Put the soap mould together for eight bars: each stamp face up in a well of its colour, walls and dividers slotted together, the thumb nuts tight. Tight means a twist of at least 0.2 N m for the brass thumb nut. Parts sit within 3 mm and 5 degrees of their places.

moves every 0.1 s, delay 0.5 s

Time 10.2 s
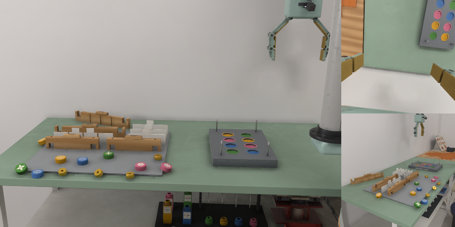C517 R619554615500600500400500507176e627383535

hold
B500500503
B500500510
B500500520
B500500530
B500500540
B500500549
B500500557
B500500564
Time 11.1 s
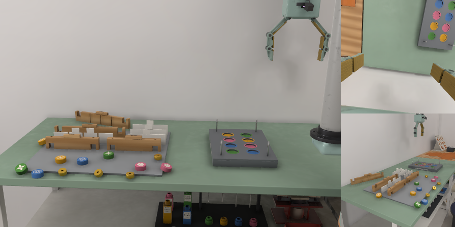C517 R615554614500600500400500505176e626383534

B500500569
B500500573
B500500577
B500500579
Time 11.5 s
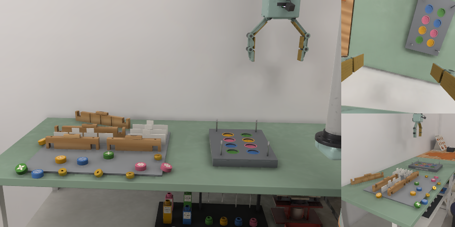C517 R593554610500600500400500492176e616383533

B500500580
B500500579
B500500577
B500500573
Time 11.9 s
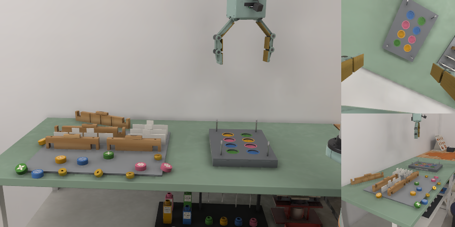C517 R559554597501600500404501471176e598383527

B500500569
B500500563
B500500556
B500500548
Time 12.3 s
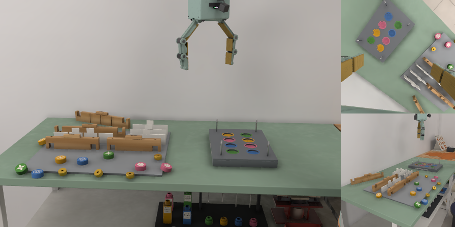C517 R524554574501600501414501449176e579383515

B500500540
B500500531
B500500521
B500500510
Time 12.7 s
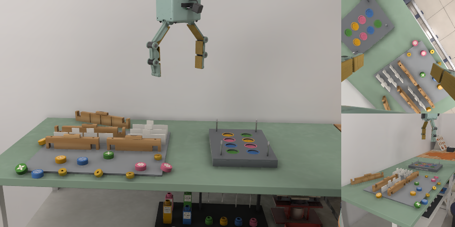C517 R500554549501600501426502433176e565383502

hold
hold
R500500500500500500500 B500500500
R500503500e499503499
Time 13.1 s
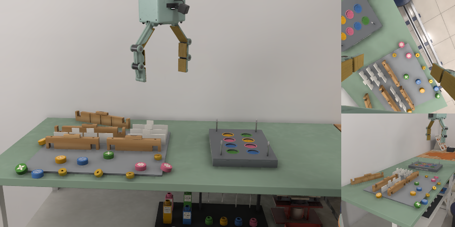C517 R489554533501600501434501425176e558383492

R500509499e500509499
R500514500e500515500
R500518500e500519500
R500523500e499521501
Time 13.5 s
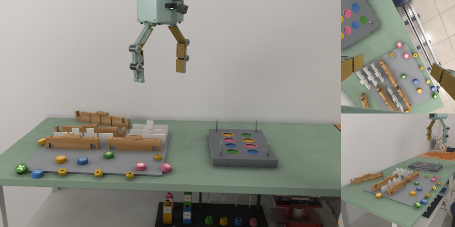C517 R489554532500600500435500424176e558383491

R500528500e496523502
R499524500e497522501
R499520500e500520500
R500518500e502519499
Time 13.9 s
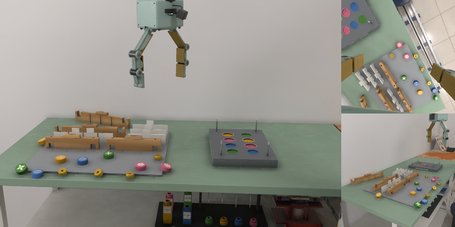C517 R489559532501600501435501424176e558387491

R500520500e501520499
R500520500e500520500
R500519500e500520500
R500520500e500520500
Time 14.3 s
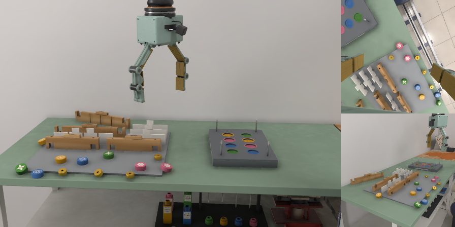C517 R488569532501600501435501424176e556396492

R500521500e500521500
R500521500e500521500
R500520500e500520500
R500518500e501519499
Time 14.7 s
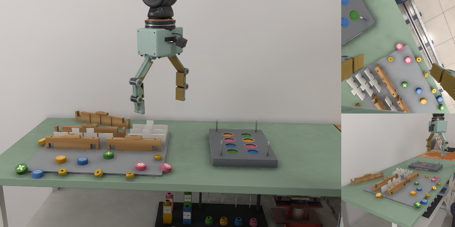C517 R488578532501600501435501424176e557405491

R500519500e501520499
R500521500e500521500
R500522500e500521500
R500521500e500521500
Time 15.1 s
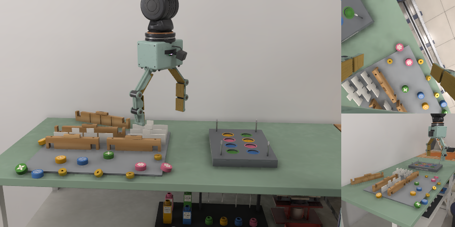C517 R488587532501600501435501424176e557414492

R500518500e501520499
R500514500e504518498
R500509500e503512498
hold
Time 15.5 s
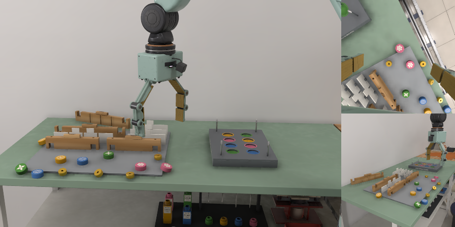C517 R488596532501600501435501424176e557423491

hold
hold
hold
hold
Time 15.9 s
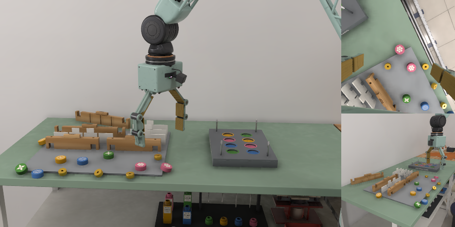C517 R488603532500600501435501424176e557431491

R495500499500500500460
R489500499500499500460
R481501498501497500460
R472501497502494500500
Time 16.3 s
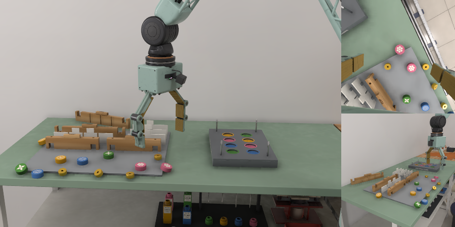C517 R488604532500600501435501424176e558433491

R461500495503486499460
R453500494504478499460
R450501494506473499460
R450501494506471498460
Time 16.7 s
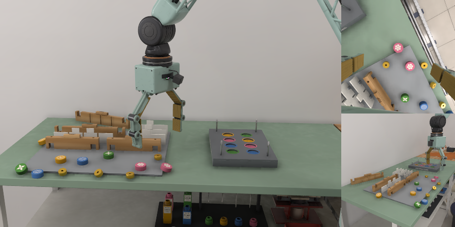C517 R485604531501600501436501423172e556433491

R449501494506470497460
R448501495506470497460
R449501494506470497461
R449500494507470496500
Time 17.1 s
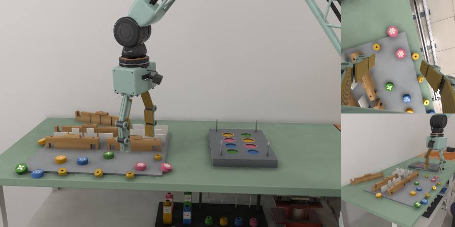C517 R468603529502600506457506410120e547438489

R449500494507470496500
R448501494506470495500
R449501495506470494500
R449502494506470493500
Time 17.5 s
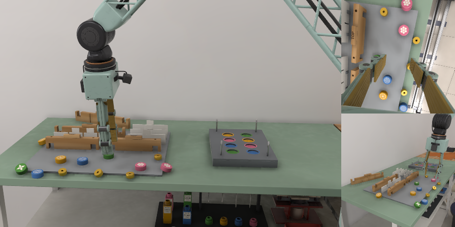C517 R445604527504599515502515401063e532447484

R449501494506470493500
R448501495507471492500
R448503495507471491500
R449506494506472491500
